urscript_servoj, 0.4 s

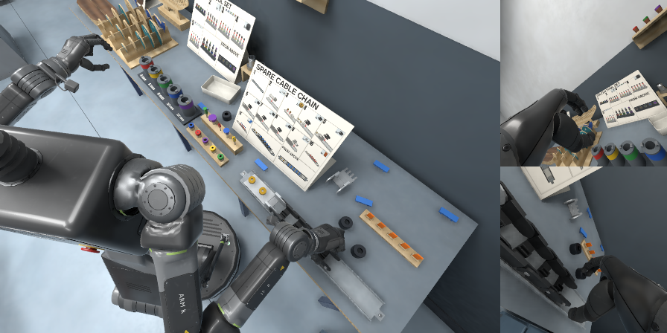R joints -56 6 60 133 17 -62 2, 13 -589 86, -33 -39 -86, 77 -64 0, 74, tips 15 2 125, 24 91 126, 6 91 125, -10 40 66, -21 39 60. L joints 26 57 -24 137 17 -53 50, 468 200 330, 68 -19 -71, -68 18 -71, 41, tips 15 -19 124, 24 -75 125, 6 -74 125, -10 -40 66, -22 -39 59. Torso joints 397. Base. Camera -117 -401 817, 45 11 -88, 17 -99 -3
servoj([-0.9816, 0.1112, 1.0483, 2.3260, 0.3020, -1.0809, 0.0308]) # right
rq_move(59) # right
set_thumb([0.015, 0.002, 0.125]) # right
set_index([0.024, 0.091, 0.126]) # right
set_middle([0.006, 0.091, 0.125]) # right
set_ring([-0.010, 0.040, 0.066]) # right
set_little([-0.021, 0.039, 0.060]) # right
servoj([0.4522, 0.9983, -0.4109, 2.3986, 0.2939, -0.9218, 0.8740]) # left
rq_move(147) # left
set_thumb([0.015, -0.019, 0.124]) # left
set_index([0.024, -0.075, 0.125]) # left
set_middle([0.006, -0.074, 0.125]) # left
set_ring([-0.010, -0.040, 0.066]) # left
set_little([-0.022, -0.039, 0.059]) # left
set_torso([0.397])
set_base([0.000, 0.000, 0.0000])

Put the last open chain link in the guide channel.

servoj([-0.9859, 0.1160, 1.0568, 2.3339, 0.3104, -1.0912, 0.0323]) # right
rq_move(63) # right
set_thumb([0.015, -0.002, 0.125]) # right
set_index([0.021, 0.097, 0.126]) # right
set_middle([0.005, 0.072, 0.117]) # right
set_ring([-0.010, 0.040, 0.065]) # right
rq_move(146) # left
set_thumb([0.015, -0.018, 0.124]) # left
set_middle([0.006, -0.075, 0.125]) # left
set_ring([-0.010, -0.040, 0.065]) # left
set_little([-0.022, -0.039, 0.060]) # left
